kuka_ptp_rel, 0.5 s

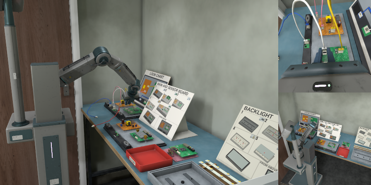R joints 105 55 31 88 24 45 71, 257 -562 904, 66 6 -75, 10 -100 0, 16. Torso joints 547. Base. Camera -1560 -15 1431, 92 -32 -23, -33 -94 0

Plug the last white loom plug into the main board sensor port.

PTP_REL {A1 -0.14, A2 0.43, A3 -0.11, A4 -0.23, A5 0.08, A6 0.03, A7 -0.06}
GRIP(0.0)
